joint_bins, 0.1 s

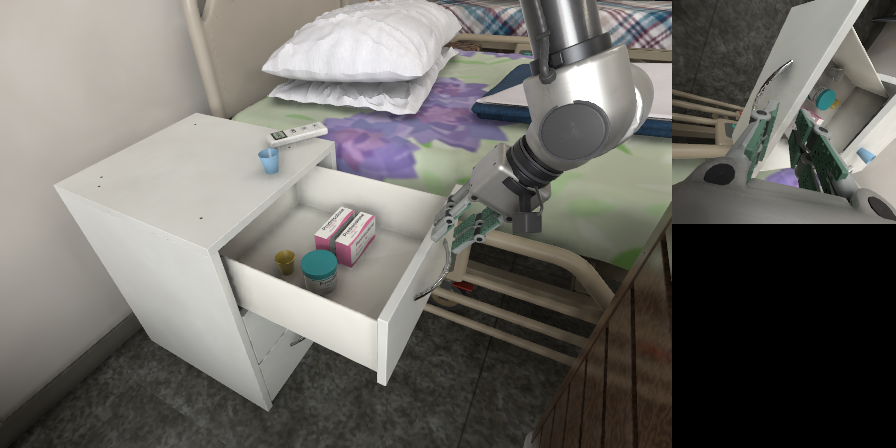R joints 24 67 143 -14 -60 64, 603 -247 189, 51 1 -86, 84 22 50, 25. Camera 514 214 568, 42 -65 -63, -86 -50 -6

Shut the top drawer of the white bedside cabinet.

131 133 129 126 120 136 58
